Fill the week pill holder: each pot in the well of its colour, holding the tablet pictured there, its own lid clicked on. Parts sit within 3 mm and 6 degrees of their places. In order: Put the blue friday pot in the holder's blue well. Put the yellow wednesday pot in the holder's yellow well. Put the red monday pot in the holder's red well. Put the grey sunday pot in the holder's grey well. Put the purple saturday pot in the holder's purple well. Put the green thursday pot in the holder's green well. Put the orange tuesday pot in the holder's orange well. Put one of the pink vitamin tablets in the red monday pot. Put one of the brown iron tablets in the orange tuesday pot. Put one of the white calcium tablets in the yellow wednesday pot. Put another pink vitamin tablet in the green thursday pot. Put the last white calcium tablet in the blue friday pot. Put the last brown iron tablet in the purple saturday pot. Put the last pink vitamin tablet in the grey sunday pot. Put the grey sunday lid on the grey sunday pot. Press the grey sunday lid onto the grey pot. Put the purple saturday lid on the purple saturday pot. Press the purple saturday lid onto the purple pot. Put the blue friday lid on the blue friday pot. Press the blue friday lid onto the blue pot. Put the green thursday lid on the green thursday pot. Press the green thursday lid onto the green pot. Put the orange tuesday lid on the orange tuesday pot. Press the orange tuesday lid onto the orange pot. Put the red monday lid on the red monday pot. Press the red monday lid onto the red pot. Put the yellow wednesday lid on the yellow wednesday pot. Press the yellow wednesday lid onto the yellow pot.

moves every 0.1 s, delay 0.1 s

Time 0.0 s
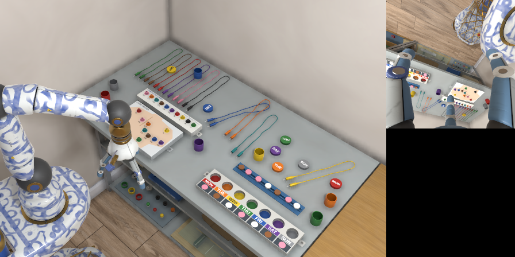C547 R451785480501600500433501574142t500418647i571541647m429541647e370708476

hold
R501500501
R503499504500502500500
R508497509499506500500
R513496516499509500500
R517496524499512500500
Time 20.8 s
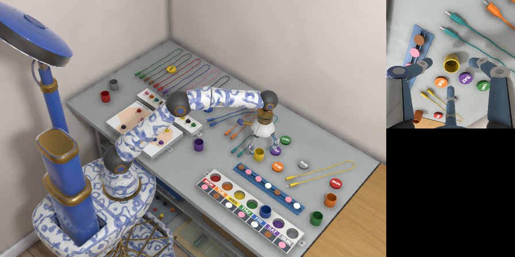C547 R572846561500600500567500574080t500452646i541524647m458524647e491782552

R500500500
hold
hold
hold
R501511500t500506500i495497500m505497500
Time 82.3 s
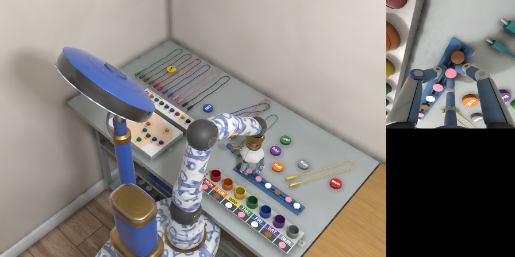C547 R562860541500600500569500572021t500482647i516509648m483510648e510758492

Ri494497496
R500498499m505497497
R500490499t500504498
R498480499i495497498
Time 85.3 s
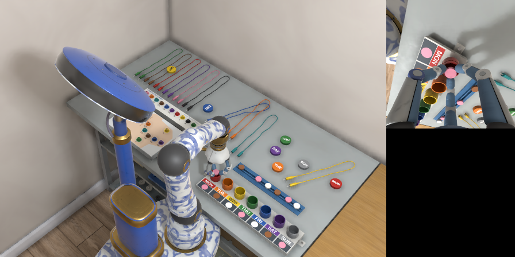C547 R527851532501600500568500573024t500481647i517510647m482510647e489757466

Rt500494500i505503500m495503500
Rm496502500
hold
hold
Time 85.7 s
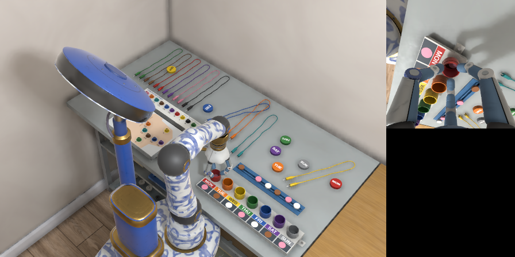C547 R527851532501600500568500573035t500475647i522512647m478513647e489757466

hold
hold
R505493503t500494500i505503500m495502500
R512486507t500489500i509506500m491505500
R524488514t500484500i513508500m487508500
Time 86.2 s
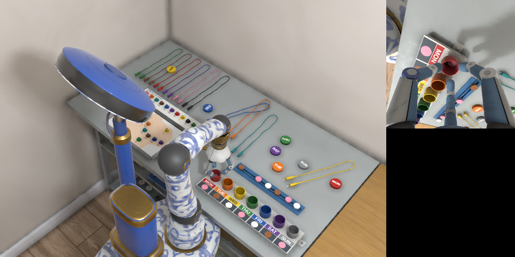C547 R529848533501600500568500573045t500469647i526515647m474515647e489757468

R536493520i511507500m489506500
R543498524500501500500m493504500
R543501524500501500500
R538507522
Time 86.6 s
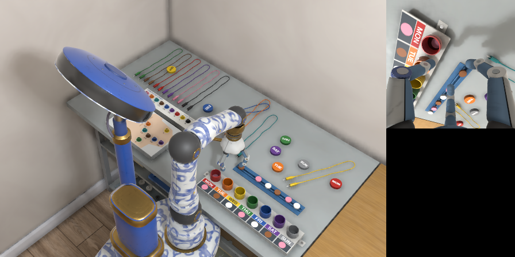C547 R546846542500600499569501573069t500457647i537521647m463521647e499756481

R531513518
R519516511
R509516505501501500500
R503510501
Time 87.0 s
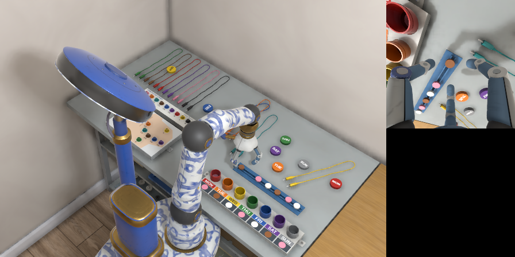C547 R555853547499600499569501572069t500457647i537522647m463521647e507757490

hold
R500500500
hold
hold
R498508501t500506500i495497500m505497500
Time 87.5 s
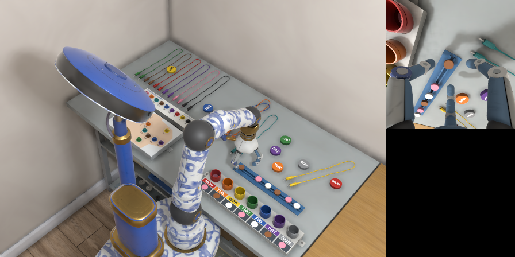C547 R555854547500600500569500572069t500457647i537522647m463521647e507757491

R497515501500499499500t500511500i490494500m510494500
R498516501t500512500i489494500m511494500
R499512500t500512500i489494500m511494500
R500507500t500512500i489494500m511494500
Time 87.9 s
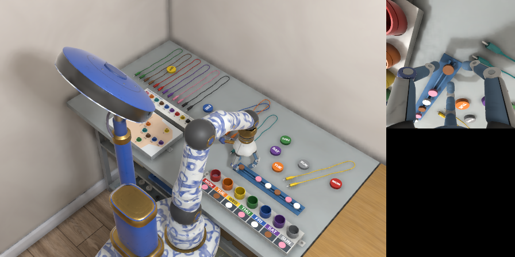C547 R555860547500600500569500573044t500470647i526516647m474515647e508758493

Rt500512500i489493500m511494500
Rt500512500i489493500m511494500
Rt500504499i495497498m505497498
R500500500t500501500i498499500m501499500
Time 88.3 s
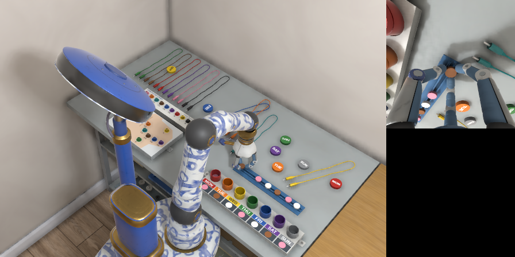C547 R555860547501600500569500573021t500482647i516509647m484510647e509758493

Rt500504498i495497497m505497497
R500498500t500506498i493496497m507496497
R500488499
R499477497
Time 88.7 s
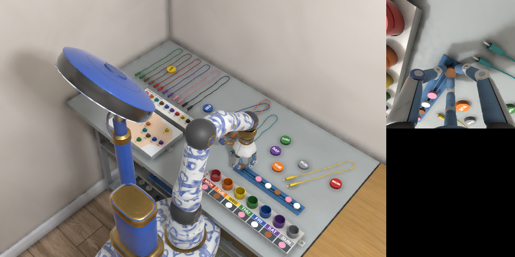C547 R555859547500600500569500573020t500483647i516509647m484509647e508758493

R492470487
R484469475
R477478463499499501500
R474490458
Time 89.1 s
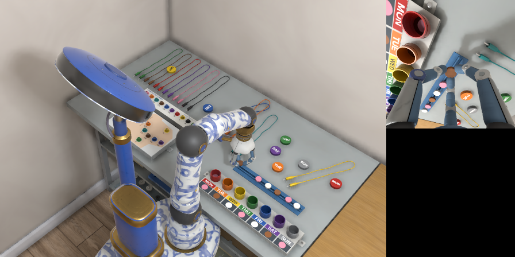C547 R549847538501600500568499573019t500483647i516509647m484509647e498756480

R474500458
R477506462
R484511473499499500500
R491513485
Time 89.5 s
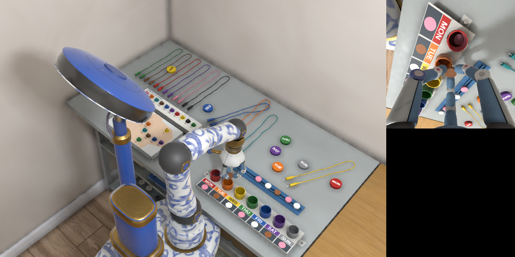C547 R539849523501600500568499574019t500483647i516509647m484509647e488757466

R496509494
R499503498
hold
hold
hold
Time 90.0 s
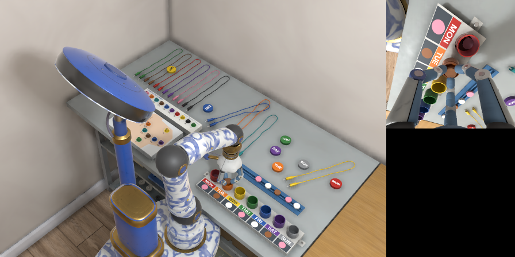C547 R538851521500600499567500574019t500483647i516509647m484509647e487758465

R502500499
hold
R502500500
hold
hold
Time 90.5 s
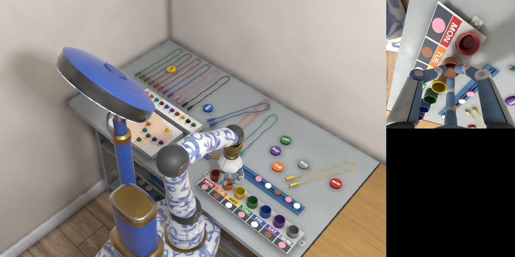C547 R539851521500600499567500574019t500483647i516509647m484509647e488757466

hold
Rt500502499i497498499m503498499
Rt500499500i499500500m501500500
Ri501500500m499500500
Rt500499500i501501500m498501500
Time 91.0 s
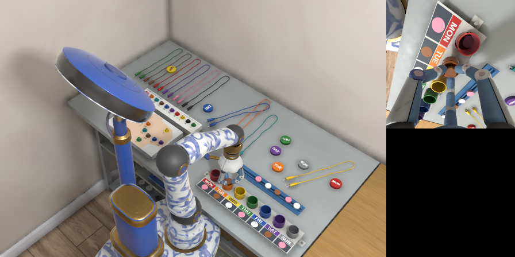C547 R539851521500600499567500574021t500482647i516509647m484510647e487757466

Rt500498500i502501500m498501500
Rt500497500i503502500m497502500
Rt500493500i507504500m493504500
Ri508505500m493504500
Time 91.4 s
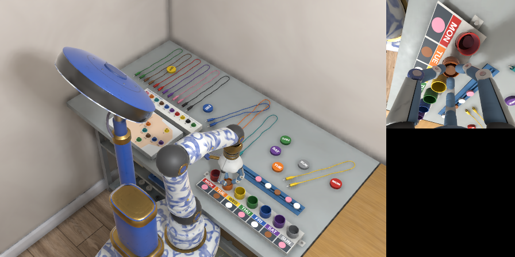C547 R539851521500600499567500574026t500479647i518510647m481511647e487758466

Rm497502500
Ri505503500
Ri501500500
Ri498499500
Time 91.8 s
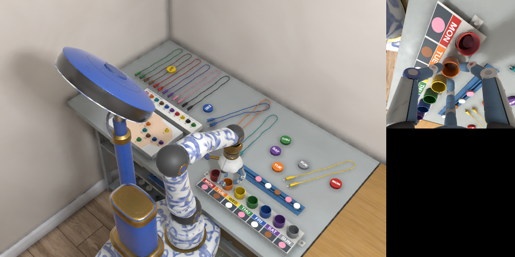C547 R539851521500600499567500574039t500474647i525515647m477513647e487757466

hold
hold
R505492500t500494500i504502500m495503500
R513486501t500489500i509505500m490505500
R527487502t500484500i513508500m486508500
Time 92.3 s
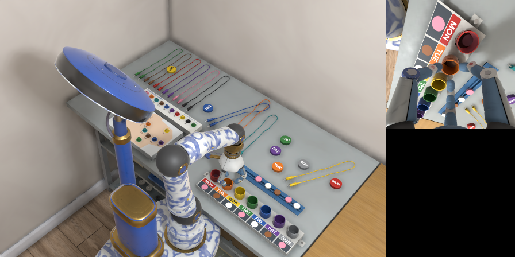C547 R541848521500600499567500574046t500468647i527515647m473516647e488757466

R540493504m490506500
R547497505500501500500
R548499504
R549501504501501500500
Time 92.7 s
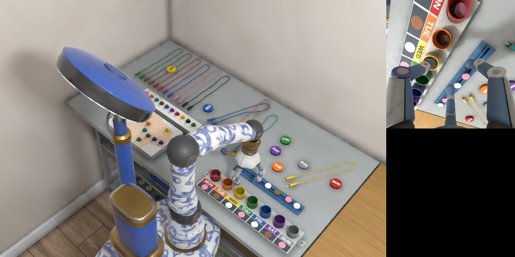C547 R559846522499600499568501573069t500457647i537521647m463521647e498756477

R548503504
R542508503
R534513503500501499500
R521516502
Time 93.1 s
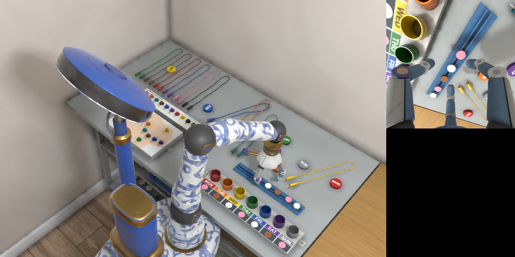C547 R577849523499600500569501573070t500457647i537522647m463521647e510757488

R510516501
R503510500
hold
hold
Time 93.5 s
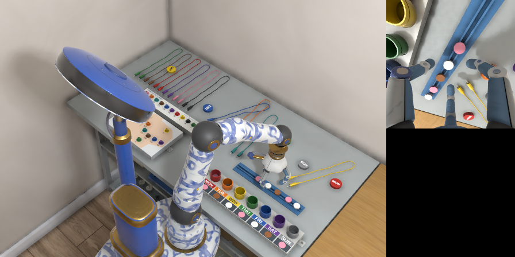C547 R580854524499600500569501573070t500457647i537522647m463521647e513758491

hold
hold
R499507500t500506500i495497500m505497500
R499515499t500512500i490494500m510494500
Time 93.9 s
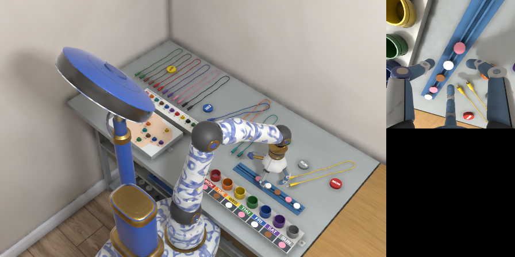C547 R580855524500600500569500573068t500458647i536521647m464521647e513758491

R499516500t500513500i490494500m511494500
R500511500t500513500i489493500m511494500
R500506500t500513500i489494500m511494500
R500503500t500513500i489494500m511493500
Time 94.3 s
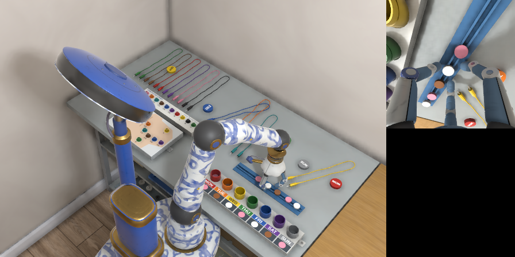C547 R580860523500600500569500573036t500475647i523514647m477514647e515759492

Ri489493500m511493500
Rt500506499i495497499m505497499
Rt500502499i497498499
Rt500505498i495497497m505497497
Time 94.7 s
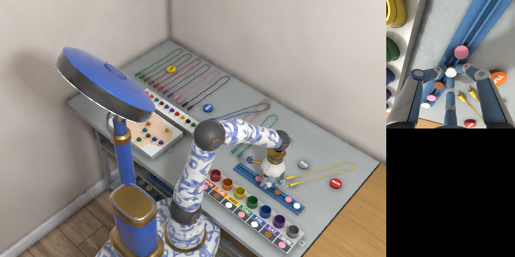C547 R580860524500600500569500573021t500483647i516510647m484509647e515759492

R500498500t500506498i493496497m507496497
R500488499
R497476498t500505498
R485469493500500499500
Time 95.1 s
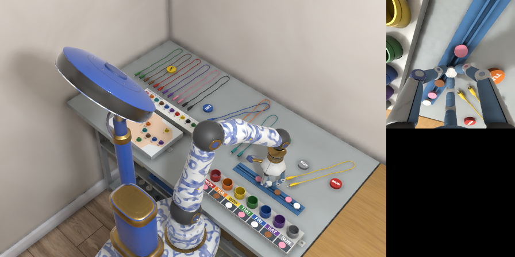C547 R579855523500600500569500573019t500483647i516509647m484509647e513758490

R471469487
R459478481
R453491478500499501500
R453501478
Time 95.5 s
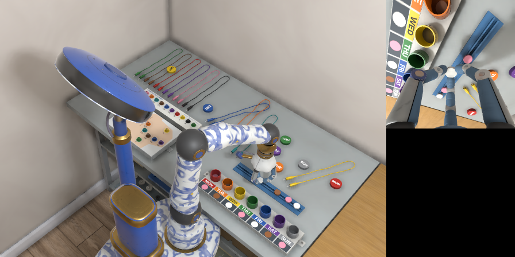C547 R564846516501600501568499573019t500484647i516509647m484509647e497756476

R458506481
R470511486
R482513492499499501500
R492509496
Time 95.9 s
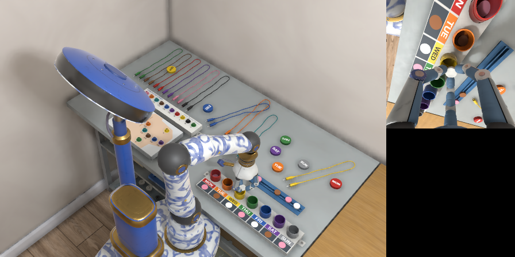C547 R550850511501600500568499573019t500484647i516509647m484509647e488757467

hold
hold
hold
hold
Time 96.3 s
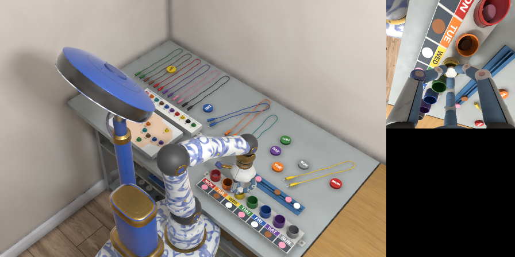C547 R550851510500600500568500574019t500484647i516509647m484509647e488757467

Rt500502499i497498499m503498499
Rt500501500i499500500m501500500
Rt500499500i501500500m499500500
Rt500498500i501501500m499501500
Rt500498500i502501500m498501500
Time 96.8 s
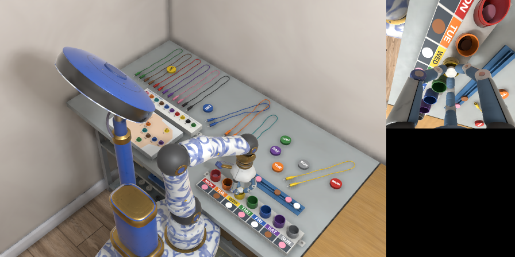C547 R550851510500600500568500574021t500483647i517510647m483510647e488757467

Rt500497500i503502500m497502500
Rt500492499i507504499m494504499
Rt500493499i505503499
Ri503501500m497502500
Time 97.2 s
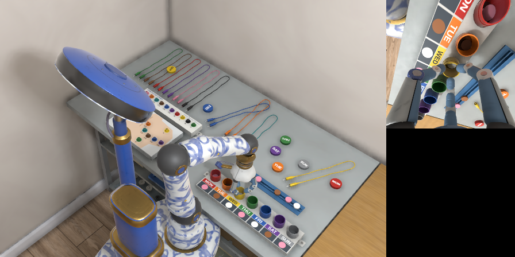C547 R550851510500600500568500574032t500476647i521512647m479512647e488757467

Rt500499500m499500500
hold
hold
R504493504t500494500i505503500m495503500
R509487510t500489500i509506500m490506500
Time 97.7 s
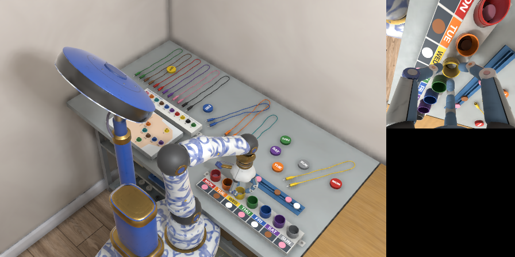C547 R550850511500600500568500574038t500473647i524513647m476513647e488757467

R519488520t500484500i513508500m486508500
R527493528500501500500
R532498533t500494500
R533502533
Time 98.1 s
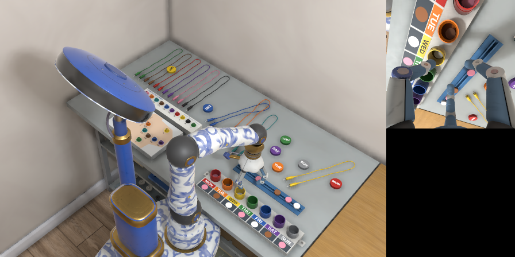C547 R560846521500600499568501573068t500457647i536521647m463521647e498756477

R529508530
R523513524501501499500
R514516515
R507515507
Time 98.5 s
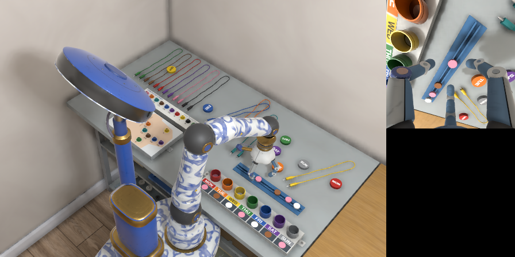C547 R570851531500600500569500572069t500457647i537521647m463521647e509757489

R502509502501500500500
hold
hold
hold
